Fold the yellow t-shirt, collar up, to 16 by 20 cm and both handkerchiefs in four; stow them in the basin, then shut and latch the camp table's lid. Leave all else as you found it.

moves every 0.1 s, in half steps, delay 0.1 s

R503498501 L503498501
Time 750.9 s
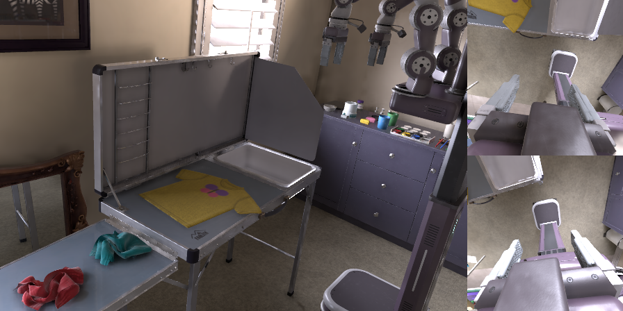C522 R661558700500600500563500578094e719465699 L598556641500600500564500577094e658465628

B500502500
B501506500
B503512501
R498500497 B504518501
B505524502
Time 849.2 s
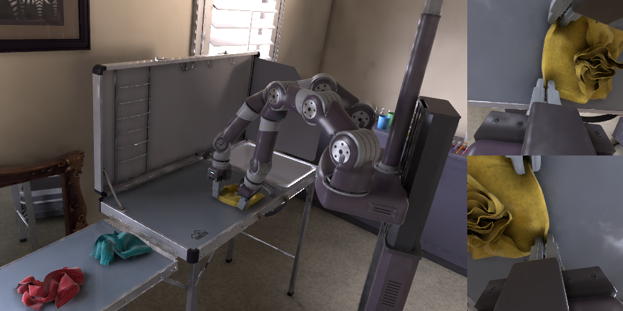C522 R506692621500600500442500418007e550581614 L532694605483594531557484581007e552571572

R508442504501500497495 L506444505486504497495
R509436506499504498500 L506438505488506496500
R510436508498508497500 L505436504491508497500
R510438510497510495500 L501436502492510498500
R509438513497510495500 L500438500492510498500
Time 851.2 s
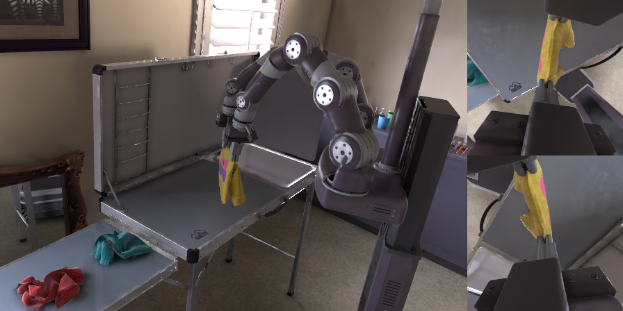C522 R509639620494600492402493481004e568541613 L516641593490598515598507519004e555533548

R500480476499532503500 L466482472493532505500
R498482472501532504500 L466484472495532506500
R500486471499532506500 L465484473495532506500
R498488470499532506500 L462488473495532506500
R498490470498532504500 L463492474495530503500
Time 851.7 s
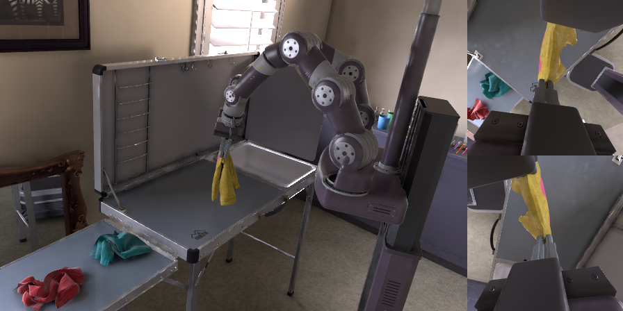C522 R508635613488599494401488512004e571537608 L506636586490599513599512488004e551533544

R496492473498526504500 L468494478495526503500
R498496480499520503500 L479496483498520504500
R501498487 L490498492499510503500
R502498496498504501500 L498498497
hold
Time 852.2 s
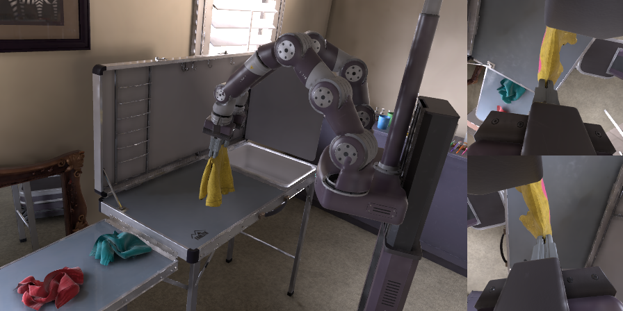C522 R507634608484599496405486530004e572536605 L499635582490599512595513470004e548534543

hold
hold
hold
hold
hold
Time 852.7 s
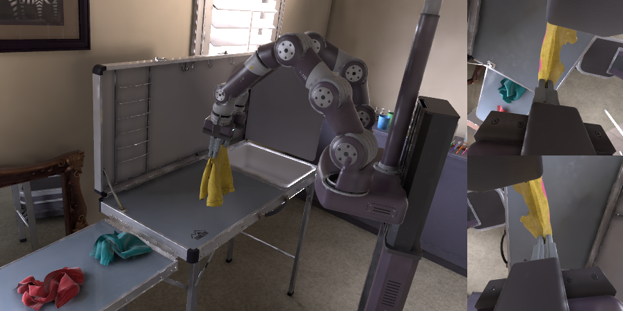C522 R507634608484599496406486530004e572536606 L499635582490599512595514470004e548534543

hold
hold
hold
hold
hold
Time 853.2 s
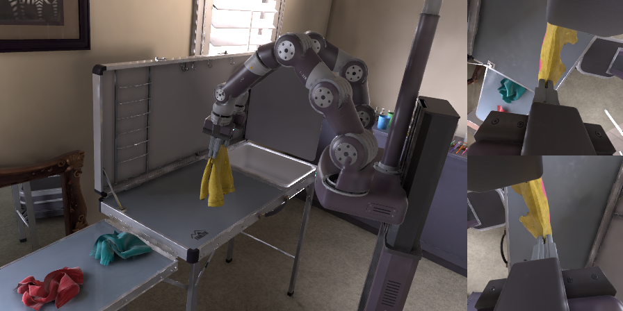C522 R507634608484599496406486530004e572536606 L499635582490599512595514471004e548534543

hold
hold
hold
hold
hold
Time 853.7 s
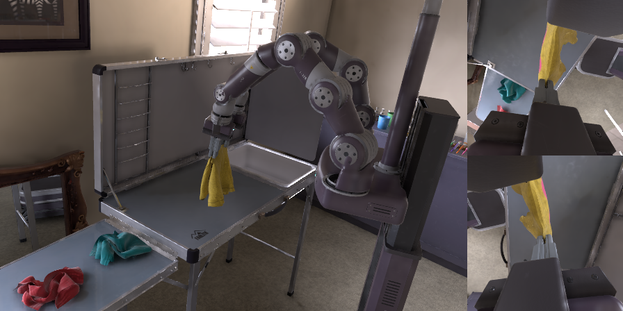C522 R507634608484599496406486530004e572536606 L499635582490599512595514471004e548534543

hold
hold
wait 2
B500494498
B501484493
B502472487
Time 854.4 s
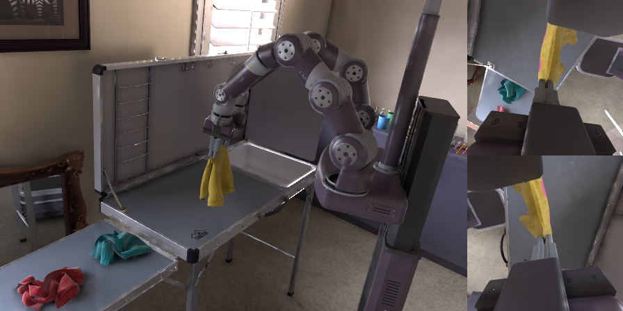C522 R508634611484599496406486531004e573536609 L500635584490599513594514470004e549534546

B502461482
B502451478
R505498504 B503443475
L504496499 B503438473
B503435471
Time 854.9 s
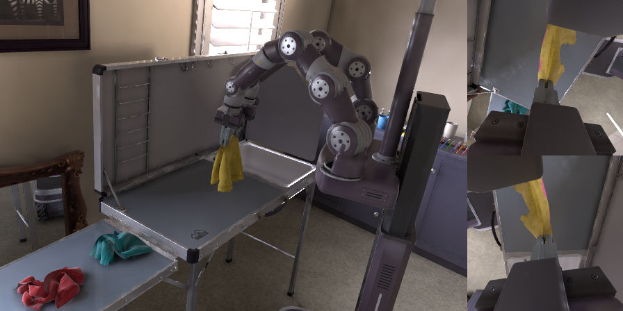C522 R521634648484599497409486539004e586536639 L511635622491599513591514462004e557534579

B502437471
B502438472
B503443475
B503452478
B502461482
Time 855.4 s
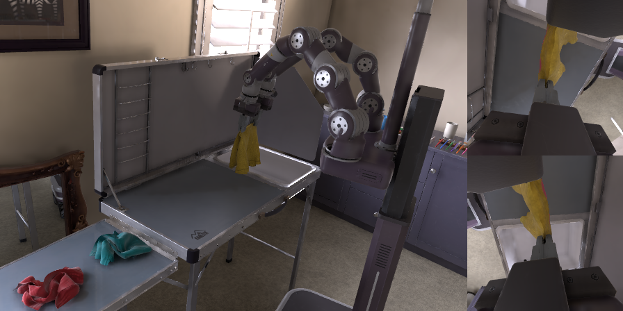C522 R541634689483599498413486548004e603536673 L528635664492599513587514453004e568534616

B501471487
B501483493
hold
R498498494502500499500 B500499499
B500499499
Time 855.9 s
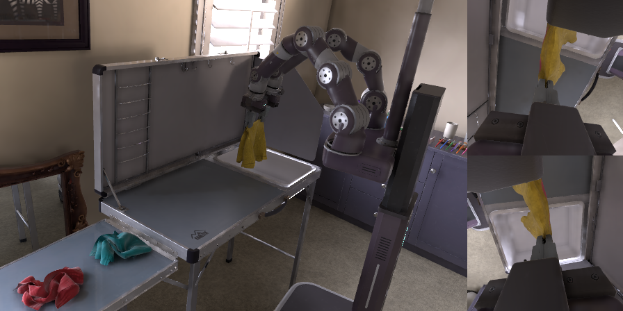C522 R546634698484599499414486550004e609536681 L533635674492599514586514451004e572534625

R503498501 B500498499
B500496499
B500495498
B501494497
B501494497
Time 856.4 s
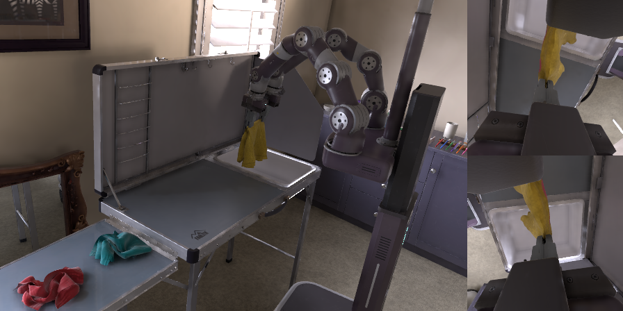C522 R548634701484599500415486550004e610536684 L535635677492599514585514450003e573534628

B500493497
B500492496
B501491496
B501491496
B501490496
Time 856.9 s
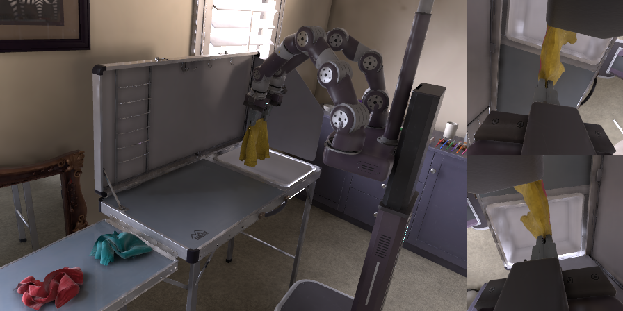C522 R551634706484599500415486552004e613536688 L537635682493599514585514449003e575534633

B501489495
B500489495
B500490495
B501490495
B501490496
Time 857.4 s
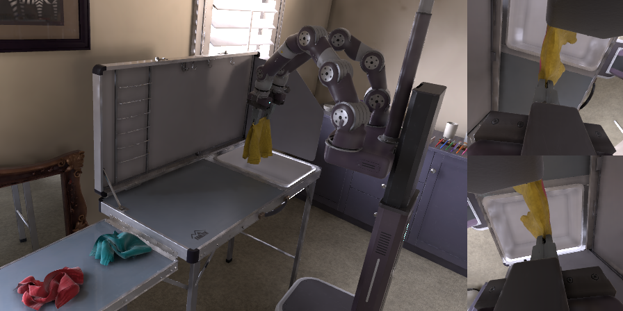C522 R555634713484599500416486553004e617536694 L541635689493599514584514447003e578534639

B501489496
B501489495
B500490495
B500491496
B501491496
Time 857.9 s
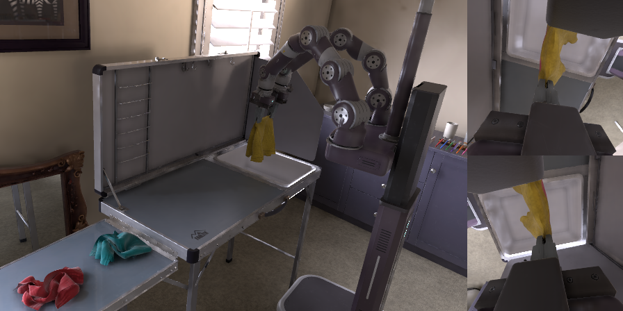C522 R560634720484599500417486555004e621536699 L545635696493599514583514446003e581534645

B501491496
B500492497
B500493497
B500494497
B501495498
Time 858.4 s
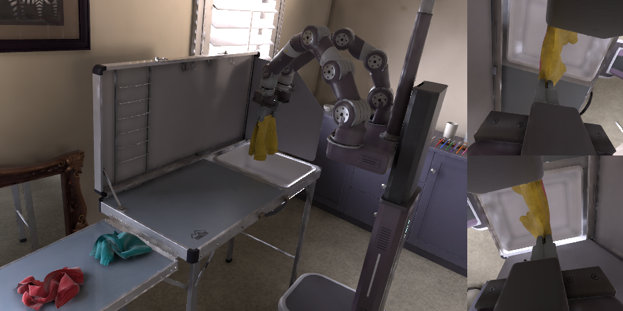C522 R563634724484599500418486556004e624536703 L548635701493599514582514445003e583534650

B501496498
B500497498
hold
B500499500
hold
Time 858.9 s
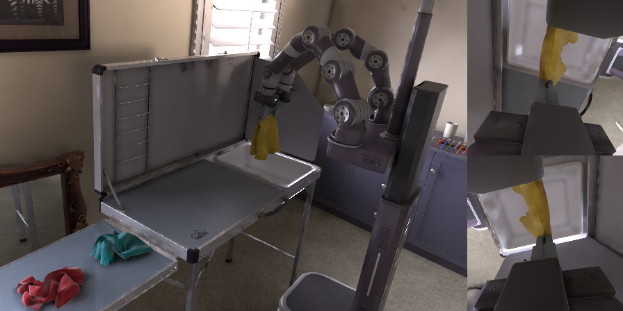C522 R564634726484599501418486556004e625536705 L549635703493599514582514444003e584534651

B500499500
B500498499
B500497498
B500497498
B500496498
